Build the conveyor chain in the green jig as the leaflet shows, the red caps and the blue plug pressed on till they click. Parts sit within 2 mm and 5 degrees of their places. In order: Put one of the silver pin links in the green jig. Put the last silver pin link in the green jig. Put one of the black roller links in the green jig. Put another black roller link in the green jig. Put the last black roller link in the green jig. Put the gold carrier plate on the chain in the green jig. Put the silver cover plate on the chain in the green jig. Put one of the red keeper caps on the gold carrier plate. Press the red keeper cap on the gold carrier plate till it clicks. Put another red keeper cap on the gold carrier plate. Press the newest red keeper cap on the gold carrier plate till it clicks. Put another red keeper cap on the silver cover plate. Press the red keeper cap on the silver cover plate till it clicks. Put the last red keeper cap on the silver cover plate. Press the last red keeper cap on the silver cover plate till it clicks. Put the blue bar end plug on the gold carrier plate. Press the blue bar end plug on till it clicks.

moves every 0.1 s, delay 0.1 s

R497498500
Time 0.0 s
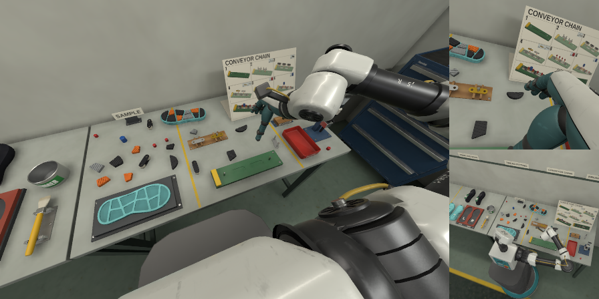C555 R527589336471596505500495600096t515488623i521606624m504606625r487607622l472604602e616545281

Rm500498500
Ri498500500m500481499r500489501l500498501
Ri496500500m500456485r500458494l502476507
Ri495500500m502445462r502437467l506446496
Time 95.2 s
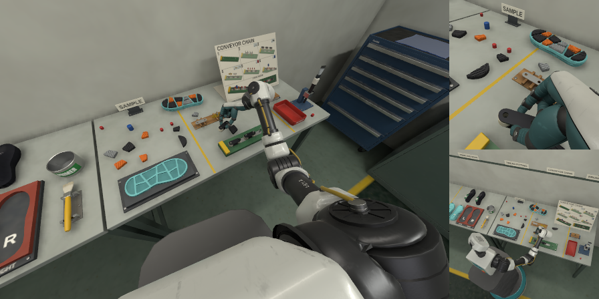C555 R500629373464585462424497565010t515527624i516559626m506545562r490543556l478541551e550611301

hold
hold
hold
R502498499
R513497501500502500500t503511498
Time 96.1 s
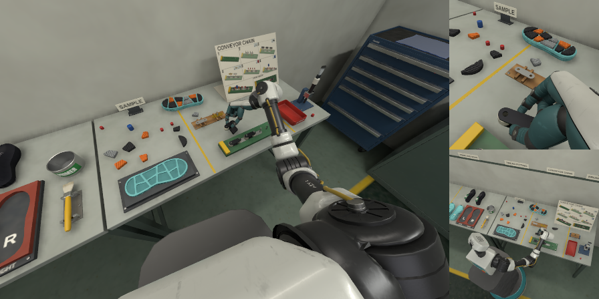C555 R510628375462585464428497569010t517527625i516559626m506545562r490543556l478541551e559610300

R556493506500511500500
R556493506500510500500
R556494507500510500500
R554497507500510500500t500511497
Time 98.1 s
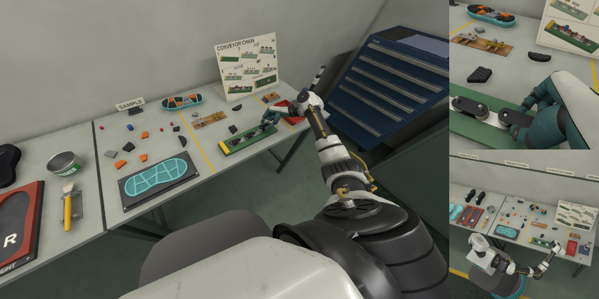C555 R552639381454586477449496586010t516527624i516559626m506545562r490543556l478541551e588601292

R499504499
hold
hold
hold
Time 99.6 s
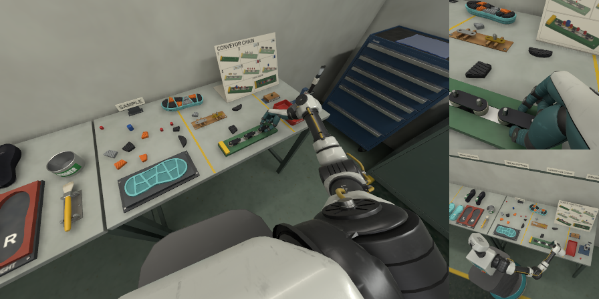C555 R552643381455586477449496586017t516523625i516565626m506545563r490542556l478541551e587602292

Rt499499500i499507499m500499507r500498506l500499504
Rm500500506r500499504l500499503
Rm500500506r500500503l501499504
Rm500500505r500500502l501499504
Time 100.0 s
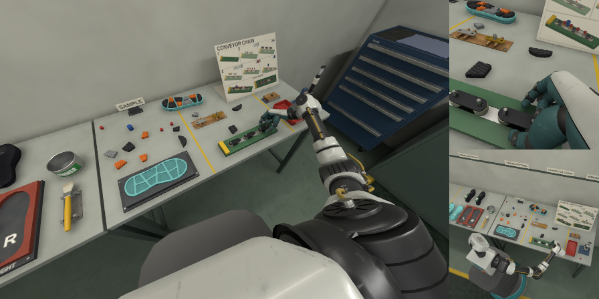C555 R552643381454586477449496586022t516521625i515572625m506544570r490540561l478540555e587602292

R499491499r500500502
R498479500r500500502
R490474508500503500500r500500502l500500501
R476480522500507501500r500500502
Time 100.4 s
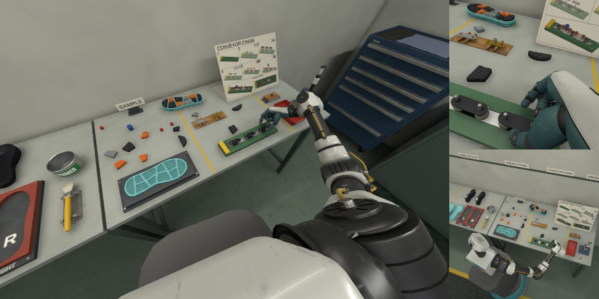C555 R552638382455586477449496586021t516521625i515572625m506543574r490540564l479539559e587601292

R464489533499511501500
R459493538498513501500
R456494536498513500500
R454493532499513500500
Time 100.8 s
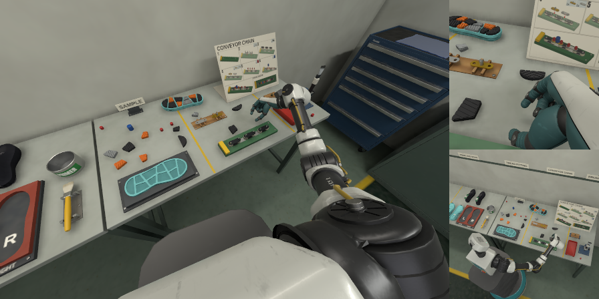C555 R536634397450585483464498593021t515521625i515572625m506543574r490540566l479539559e569603303

R451493526500514501500
R448493520500514501500
R445494513499513501500
R442493508499513501500
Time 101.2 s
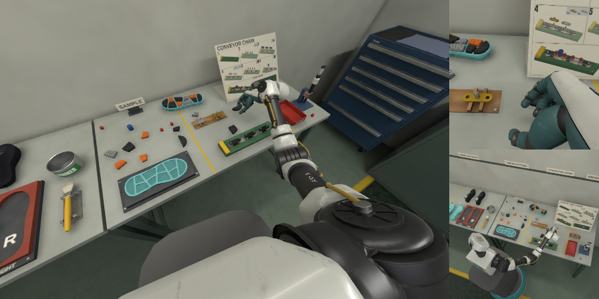C555 R518632405446584490480498598021t515522625i515572625m506543574r490540566l479539559e555605306

R444496504499513501500
R446499502500513501500
R457506500500510500500
R475516499500505500500
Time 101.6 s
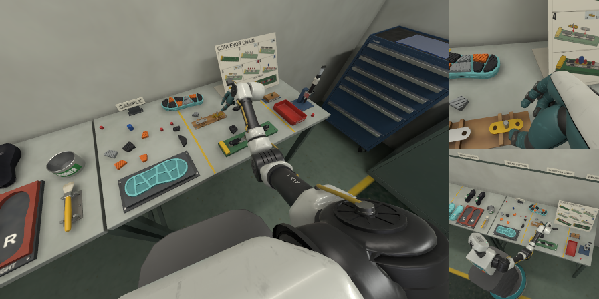C555 R497631408444583499497500600021t515522625i515572625m506543574r490540566l479539559e536607306

R491519499500502500500
hold
hold
hold
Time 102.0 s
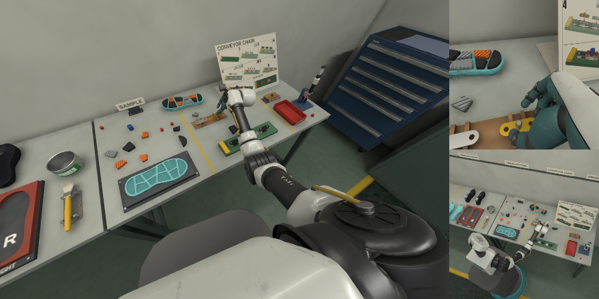C555 R493637408444583500500500600021t515521625i515572625m506543574r490540566l479539559e530608304

hold
hold
hold
R499504499t500505500i500496500
R498510499
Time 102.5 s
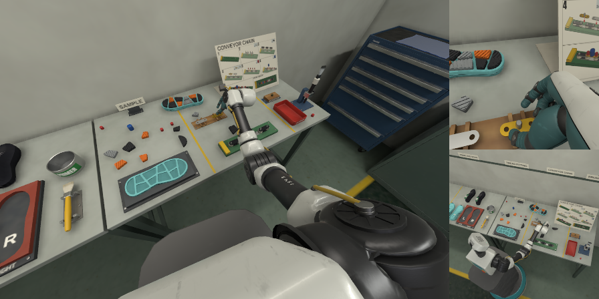C555 R493638408444583500500500600020t516522625i515572625m506543574r490540566l479539559e530608304

R498513499t500505500i500496500
R498512499t500505500i500496500
R499508499i500496500
R499504499t500504500i500496500
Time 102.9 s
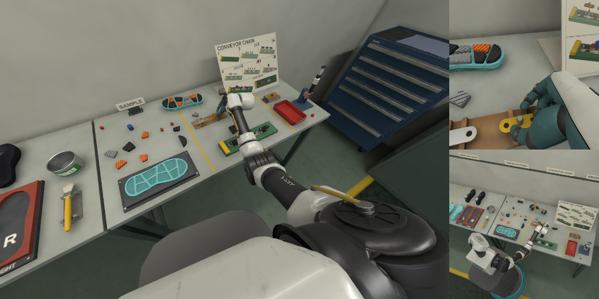C555 R492643408444583500500500600012t516528625i515567625m506543574r490540566l479539559e530609304

R500500499t499504500i500496500
Rt499504500i500496500
Rt499505500i500496500
Rt500505500i500496500
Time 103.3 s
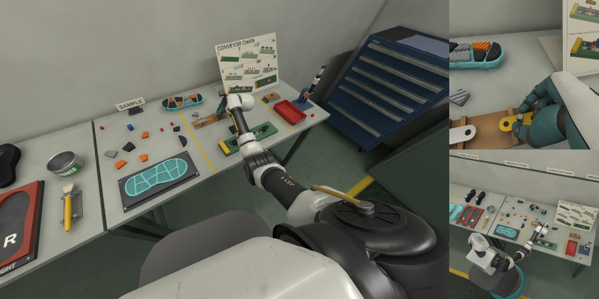C555 R492644408444583500500500600004t515534625i516562625m506543574r490540566l479539559e530609304

Rt500505500i500495500
Rt500505500i500495500
Rt500503499i500498499
Rt501507497i501494497m500500498r500500499l500501499
Rt501510496i501490496m500500497r500500497l501500497
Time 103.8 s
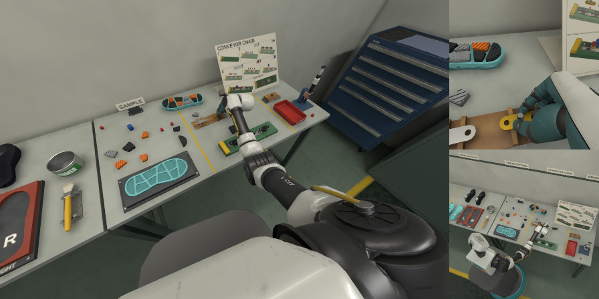C555 R492644408444583500500500600000t515537625i516560626m506543574r490540566l479539559e530609304

R499491499t501506498i501494498m500500497l501501497
R500478498t501504499i501496499m500500497r500500497
R506470489m500500497r500500497l500500498
R518472473m500500497l500500498
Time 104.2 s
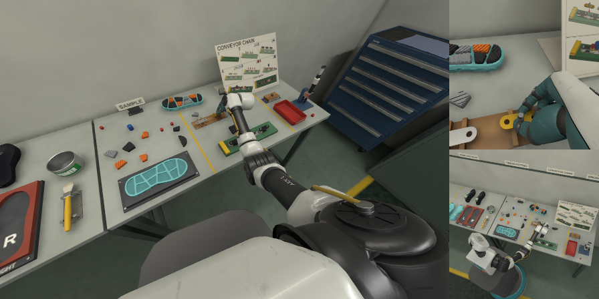C555 R492641408444583500500500600000t515537624i516559625m506544571r490540563l479540556e530609304

R527480460t500505498m500500497r500501498
R532485454t500506498i500494498l500501498
R533489452t501508498i501493498m500500497r500501498
R532490453t501509497i501492497l500501498
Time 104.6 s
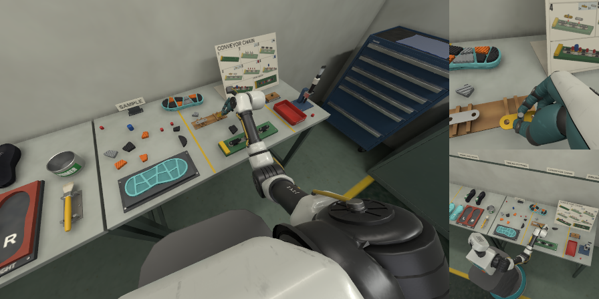C555 R503632393444583501501499600000t515537624i516559625m507544567r490541560l479540554e545620291

R533490453t501510497i501491497m500501497r499501498l500501498
R533490453t501511497i501490497r499501498
R532493453t501511496m500501498
R530496455r500501498
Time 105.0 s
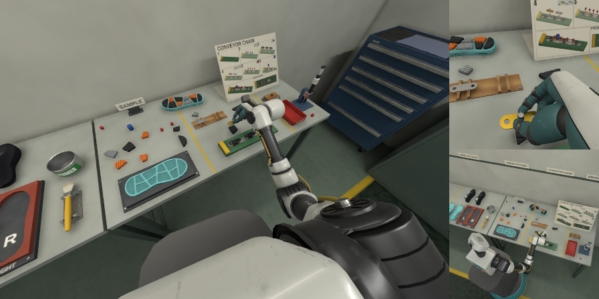C555 R515629377444583501501499600000t515537624i516559625m507545564r490542558l478541552e562623281

R523504464l500500499
R513515479
R504518491t501508497i501492497
Rt501505499i501495499
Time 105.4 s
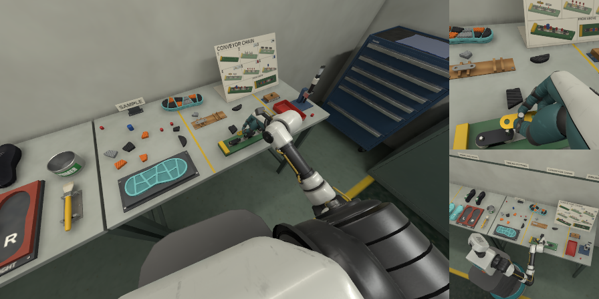C555 R524631364444583501500499600000t515538624i516559625m507545563r490542556l478541551e583618269

R499502500500499500500t501504499i501497499m500499502r500500502l501500501
Rm500499503l501499502
Rr500500503
Ri500496499m500500502l500499502
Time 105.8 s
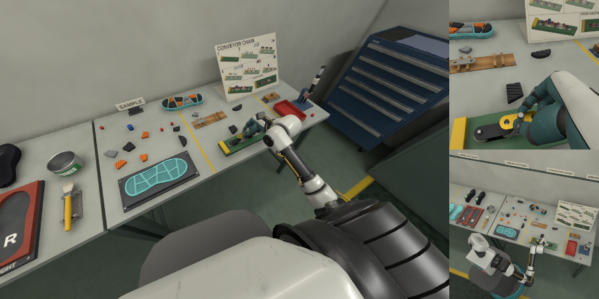C555 R525633363444583500500500600000t515537624i516559625m507544565r490542557l478541552e584618267

hold
R498498500
hold
hold
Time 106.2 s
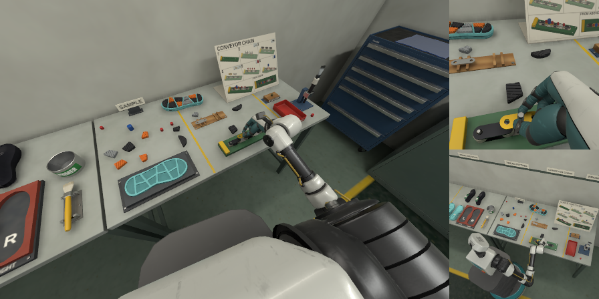C555 R525633363444583500499500600000t515537624i516559625m507544566r490542559l478540554e584618268

R499499500
hold
hold
R498500499501498499500
R497503499503496499500
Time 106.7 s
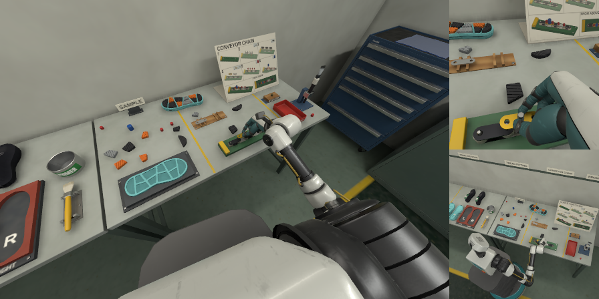C555 R524634363444583500499499600000t515537624i516559625m507544566r490542559l478540554e583618268

R497505500502496499500
R498506499
R499506499
R499507499
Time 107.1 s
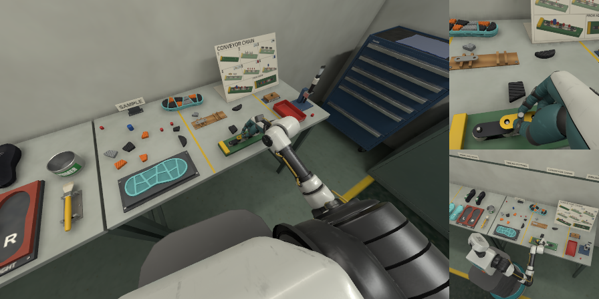C555 R524636363445583499495498600000t515537624i516559625m507544566r490542559l478540554e582619267

R499505500
R499503499
hold
hold
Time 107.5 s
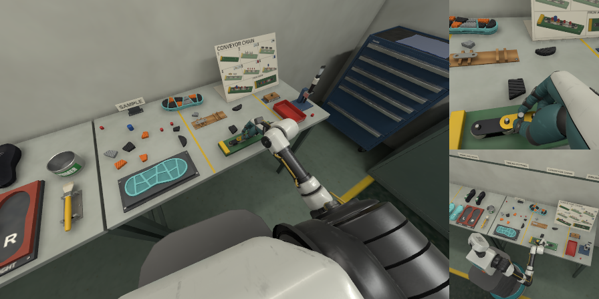C555 R524639363445583499495498600000t515537624i516559625m507544566r490542559l478540554e581620266

hold
Rt500502499i500497499
Rt499500500i500499500
Rt500498500i500502500
Rt500496500i499505500
Rt500488500i499511500m500500502r500499502l500500501
Rt500481500i499517500r500498503l501499502
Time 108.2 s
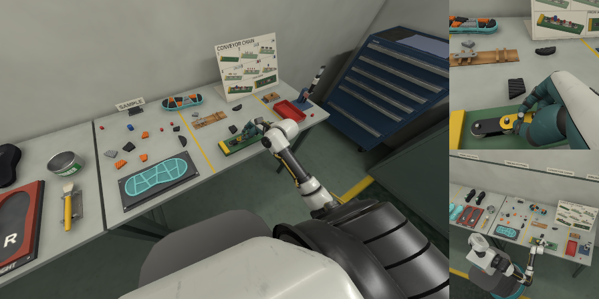C555 R524639363445583499495498600004t515534624i515563625m507544567r490542559l478540554e581620266

R499498500i500513500m499501504r500498504l501498503
Rt500491500l501499503
Rm500499505r500500502
Rr500500502l500500502
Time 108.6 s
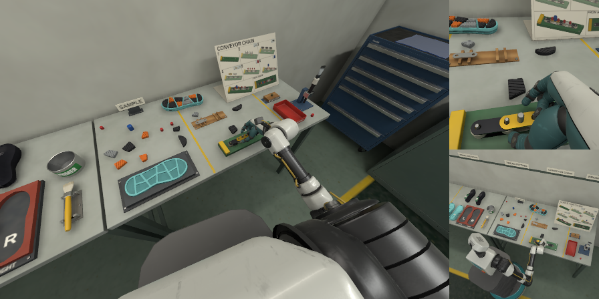C555 R524639363445583499495498600029t515517624i515577625m506545570r490540563l479538557e581620266

Rr500500502
Rm500500501r500500502
Rl500501501
hold
R496493501
R491484504501498500500
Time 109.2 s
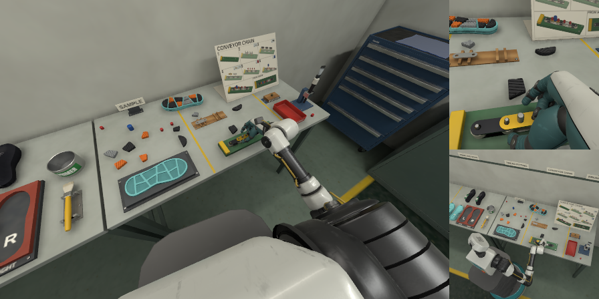C555 R524638363445583499495498600029t515516624i515578625m506544574r490540566l478539559e581620267

R480482512501495500500
R465488522500491499500
R452495530500488499500
R447497533500487499500
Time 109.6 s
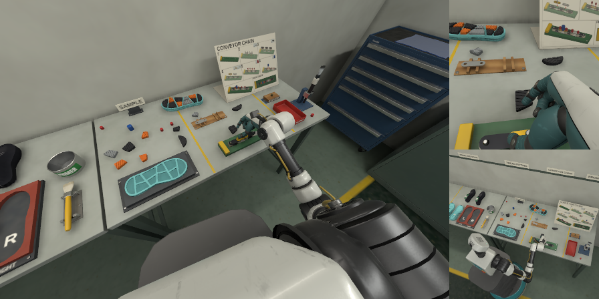C555 R517634368445584496489497599029t515516624i515578625m506544574r490540566l478539559e571623274

R448498532500487499500
R449497531500487499500
R450497531501488499500
R449496531501488499500
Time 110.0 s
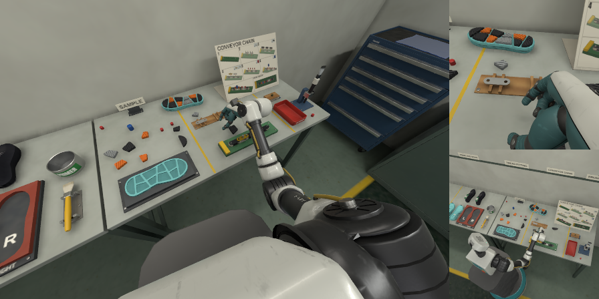C555 R497633380448584486471498596029t515516624i515578625m506544574r490540566l478539559e545621290

R451498529501488499500
R455501527501489499500
R463506523501491500500
R476515514501495500500
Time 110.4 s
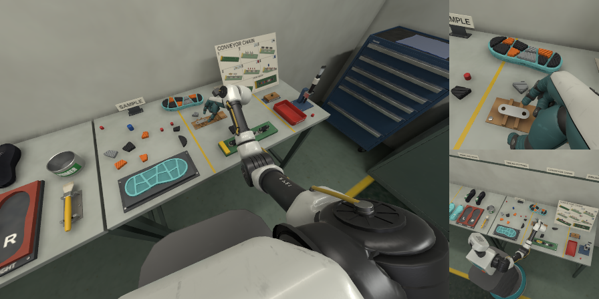C555 R475634393452585476453498588029t515516624i515578625m506544574r490540566l478539559e524603307

R490520505
R499515500
hold
R501499499500500500500
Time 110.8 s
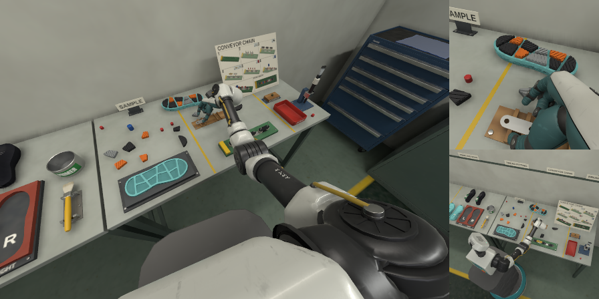C555 R471640396453585475450497587029t515516624i515578625m506544574r490540566l478539559e522601309

hold
hold
hold
hold
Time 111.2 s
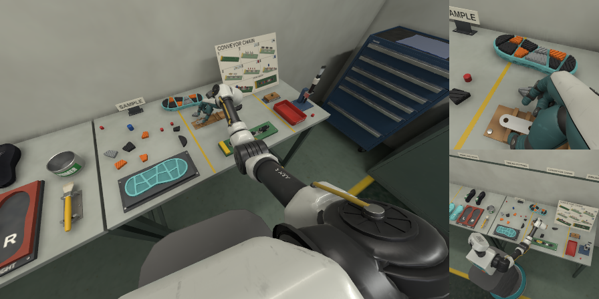C555 R471640396453585475450498587029t515516624i515578625m506544574r490540566l478539559e522600309

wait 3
R500504498t500505500i500495500
R500509498
R500513498t500505500i500495500
R499511499501500500500t500504500i500495500
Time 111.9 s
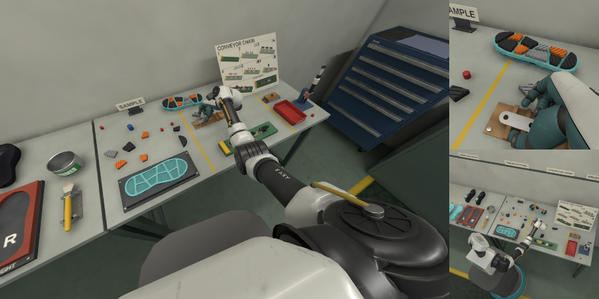C555 R471644396453585475450498587022t515521624i515573625m506544574r490540566l478539559e522601309

R499508499t500504500i500495500
R499504499t500504500i500495500
Rt500504500i500495500
Rt499505500i500495500
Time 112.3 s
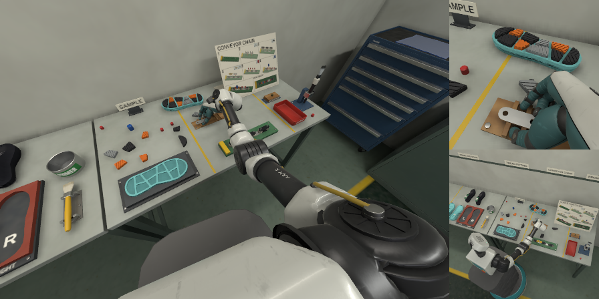C555 R471646396453585476450497587016t516524625i515568626m506544574r490540566l478539559e522600309

Rt499505500i500495500
Rt499505500i500494500
Rt499505500i501494500
Rt499502499i500497499
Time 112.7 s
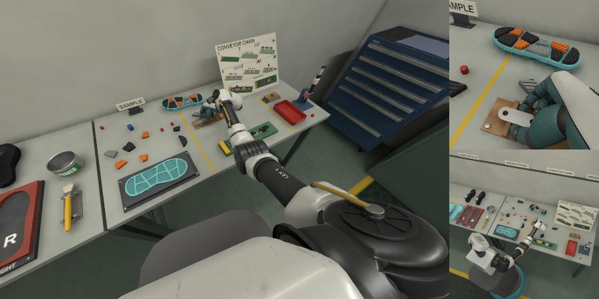C555 R471646396453585476450497587010t516528625i515563626m506544574r490540566l478539559e522600309

Rt499507498i501494498m500500499r500500499l500500499
R500491499t499509497i501493497m500500497r500500497l501500497
R500479499t499507498i501494498
R509470496m500500497r500500497
